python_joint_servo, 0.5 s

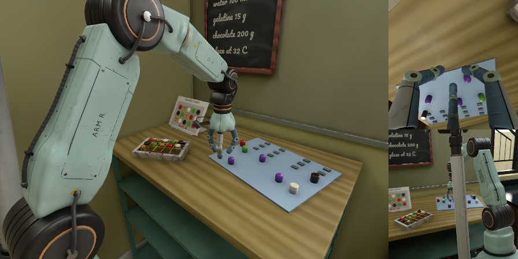R joints -6 15 96 -1 59 -25, 471 47 103, 0 0 -100, 86 51 1, 39, tips 0 -28 147, 24 14 147, -24 14 147. Torso joints 232. Base. Camera -34 -344 454, 64 67 -39, 71 -70 -3
arm.servo_j([-0.098, 0.265, 1.680, -0.015, 1.026, -0.428])
arm.gripper.move(0.039)
arm.move_thumb(0.000, -0.028, 0.147)
arm.move_index(0.024, 0.014, 0.147)
arm.move_middle(-0.024, 0.014, 0.147)
torso.move(0.232)
base.move(0.000, 0.000, 0.000)

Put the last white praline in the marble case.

arm.servo_j([0.136, 0.364, 1.520, 0.018, 1.086, -0.601])
arm.gripper.move(0.040)
